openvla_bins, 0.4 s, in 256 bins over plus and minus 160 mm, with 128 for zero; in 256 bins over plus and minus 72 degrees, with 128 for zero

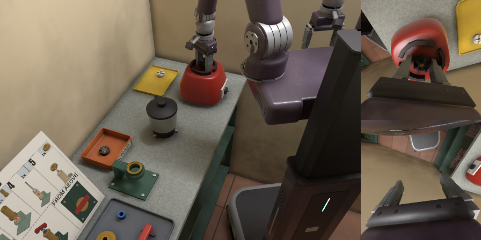R 497 -267 1120, 4 71 71, -99 11 -6, 94. L 97 -226 1284, 3 71 70, -60 -55 58, 47. Base. Camera 899, -4 -71 -71

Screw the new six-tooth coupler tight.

128 128 128 128 128 128 255 128 128 128 126 71 71 129 128 128 128
